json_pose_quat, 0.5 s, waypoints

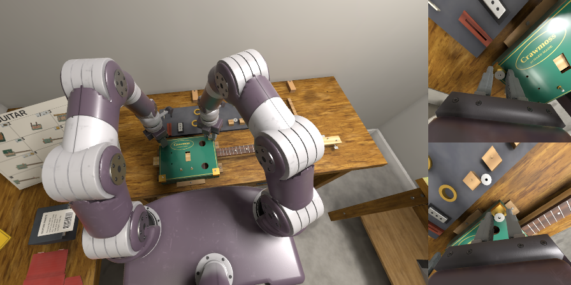R 429 -50 68, 0 -1 -100, -50 -86 1, 30. L 430 165 68, -1 0 -100, -82 -57 0, 30. Base. Camera 8 -8 788, 47 -6 -88, -14 -99 0
{"right": {"position": [0.429, -0.050, 0.068], "rotation": [0.004, 0.965, -0.261, 0.001], "gripper": 0.030}, "left": {"position": [0.430, 0.165, 0.068], "rotation": [0.001, 0.885, -0.466, -0.002], "gripper": 0.030}, "base": [0.000, 0.000, 0.000]}

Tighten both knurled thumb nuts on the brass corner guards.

{"right": {"rotation": [0.005, 0.995, 0.103, 0.001], "gripper": 0.000}, "left": {"position": [0.430, 0.166, 0.068], "rotation": [0.000, 0.993, -0.121, -0.004], "gripper": 0.000}}
